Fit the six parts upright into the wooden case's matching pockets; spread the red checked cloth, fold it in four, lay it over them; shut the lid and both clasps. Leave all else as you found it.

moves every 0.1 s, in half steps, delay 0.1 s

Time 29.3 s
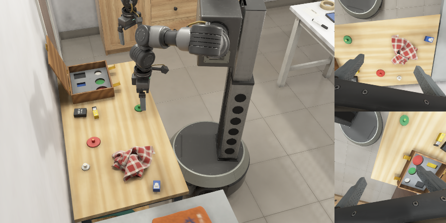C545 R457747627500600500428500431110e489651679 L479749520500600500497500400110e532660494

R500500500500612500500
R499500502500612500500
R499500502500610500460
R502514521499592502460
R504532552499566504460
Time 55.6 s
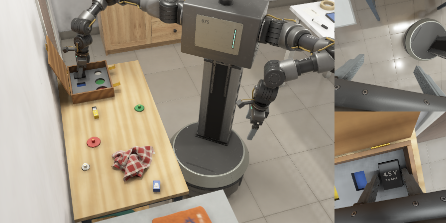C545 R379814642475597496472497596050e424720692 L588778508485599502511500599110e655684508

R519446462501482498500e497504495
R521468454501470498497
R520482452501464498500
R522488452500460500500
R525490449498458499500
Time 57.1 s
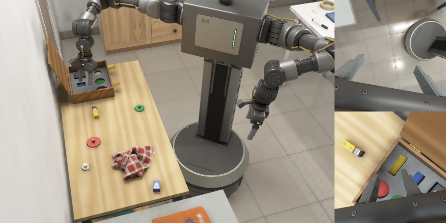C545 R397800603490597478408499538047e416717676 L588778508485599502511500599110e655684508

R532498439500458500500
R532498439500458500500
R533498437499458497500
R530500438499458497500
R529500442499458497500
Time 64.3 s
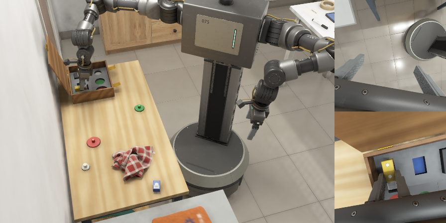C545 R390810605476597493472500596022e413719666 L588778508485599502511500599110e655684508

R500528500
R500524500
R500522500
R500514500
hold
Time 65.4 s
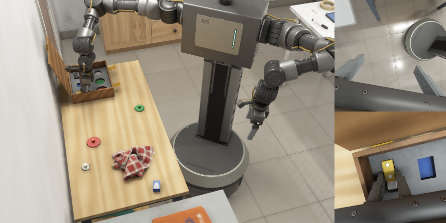C545 R390818605476597492472501596032e412721663 L588778508485599502511500599110e655684508

R503480499
R508446496
R519424487500498500500
R533424475500492500500
R547438465502484501521
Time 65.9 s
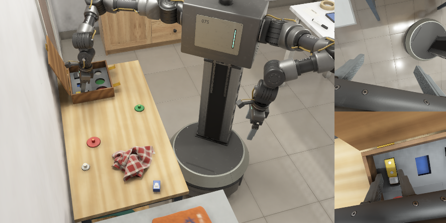C545 R391810604476597492472501596033e413719665 L588778508485599502511500599110e655684508

R556454455502472501500
R565468447501464498500
R576480440501462498500
R585486437500462500500
R588488434500462500500e488494431
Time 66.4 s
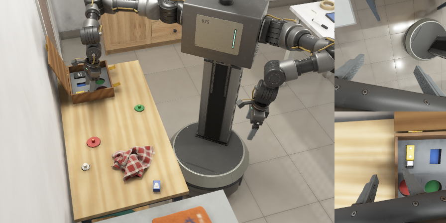C545 R405799593479597487450501587054e411718659 L588778508485599502511500599110e655684508

R591490432500460500500
R591490432501460498500e494482414
R593492433501460498500e501472406
R589488432500462500500e505464399
R591488432500462500500e513458395
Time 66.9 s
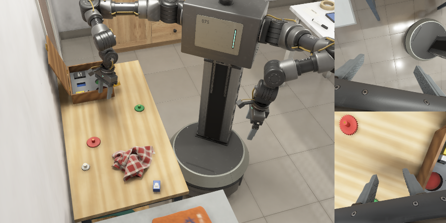C545 R427796576484597481425500566054e410715640 L588778508485599502511500599110e655684508

R591490432501462498500e518462397
R590490434501460498500e523470402
R591488432500460500500
R590490436500462500500
R588490436500462500500
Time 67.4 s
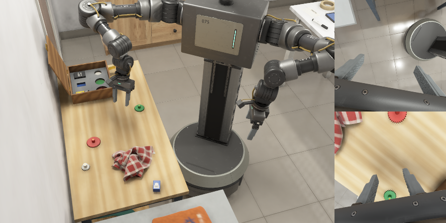C545 R449794559491597477407500537054e414707614 L588778508485599502511500599110e655684508

R580492441501464498500
R568492452501472498500
R546494468498482499500
R521496486498492499500
hold
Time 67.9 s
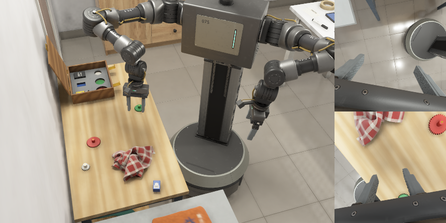C545 R467792546497597476401500512054e422705596 L588778507485599502511500599110e655684508

R500500500
R500500500
hold
hold
B500500503
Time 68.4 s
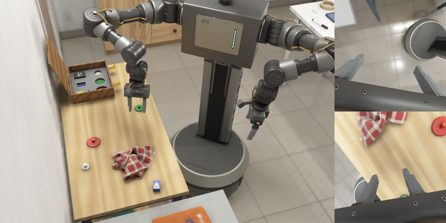C545 R468792546498597475401500511054e422706595 L588778508485599502511500599110e655684508

B500500512
B500500526
R503500499 B500500540
R505498497 L506500500 B500500552
R505498497500498500500 B500500563
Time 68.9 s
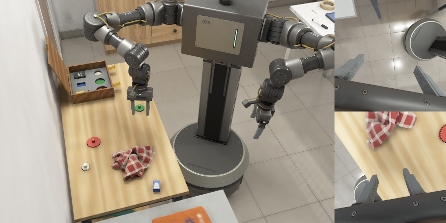C545 R473792539499597475400501504054e425706586 L596778509486599501505500600110e663684514

L504500501 B500500570
B500500574
R500500500 B500500577
L502500501 B500500577
B500500575
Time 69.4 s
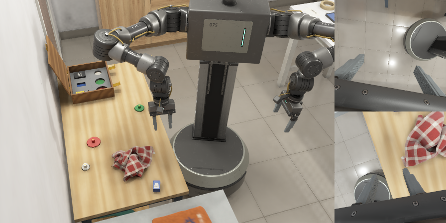C545 R501792517506597476402501478054e442706550 L627778519486599497479500598110e690684541

B500500569
B500500560
R497500501 B500500550
L496498499 B500500538
L496500499 B500500525
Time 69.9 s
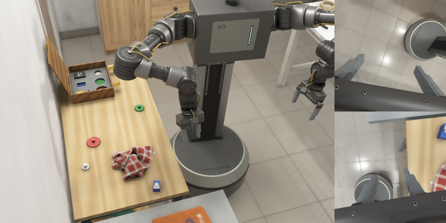C545 R531792504511597478410500456054e466706522 L653778536486599494457500590110e709684572

R496500501 L496500499
L496500499 B505500503
R496500501 B515500499
B528500499
B540500499
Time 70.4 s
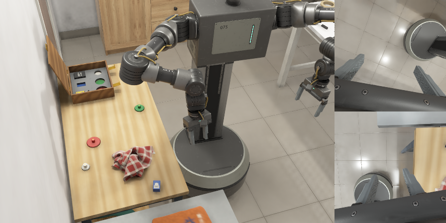C545 R537791500513597478413500452054e471706515 L657777538487599493452500588110e712684576

B549500500
B557500500
B563500500
B567500500
B567500500
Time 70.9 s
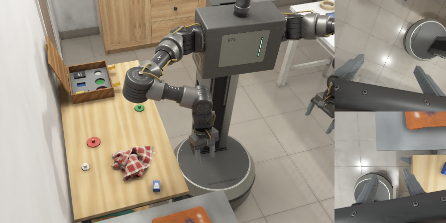C545 R542792474512597478412501452054e477706489 L663778512487599493453500588110e718684550

B565500500
B561500500
B555500501
B547500501
B538500500
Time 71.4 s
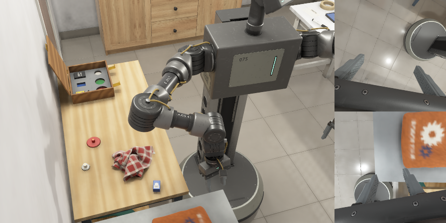C545 R550792441512597479413501452054e484706457 L671778479487599494453499588110e725684518

B526500500
B514500500
L498496506 B504500496
B500500485
B499500469
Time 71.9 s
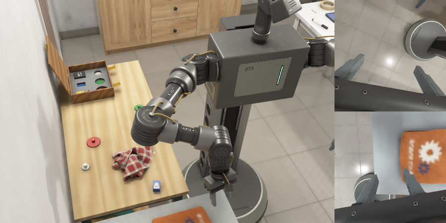C545 R553792429512597479412501452054e486706445 L674778467487599494453499588110e728684505

R496502499500502500500 L497500497 B499500454
B500500442
L495500496 B500500433
R497498503 B500500428
B500500426
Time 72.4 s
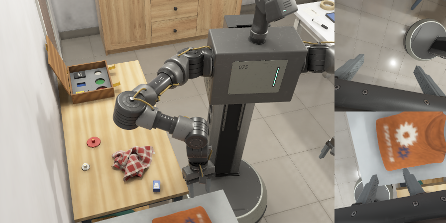C545 R530792438508597477405500468054e468706464 L656778453486599496469500595110e716684482

B500500427
B500500432
L500500500 B500500442
B500500452
B500500466
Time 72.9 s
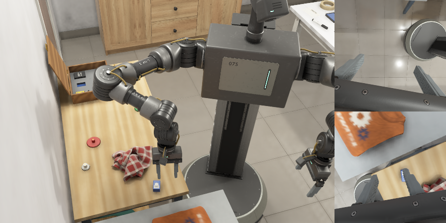C545 R501792457502597475400501493054e447706498 L626778440485599499493500600110e692684453

R503498499 L504500501 B500500481
R503500497
R505500497 L506500500
hold
hold
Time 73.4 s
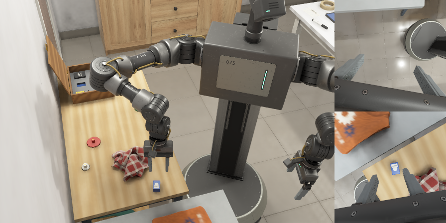C545 R494792463501597475400501500054e444706507 L618778438485599500500500600110e684684446

hold
hold
hold
hold
R495526503
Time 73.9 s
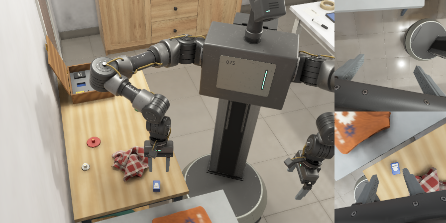C545 R494792463501597475400500500054e444706507 L619778438485599500500500600110e685684446

R491554503
R487572506
R488570505500502500500
R491568503
R492564504
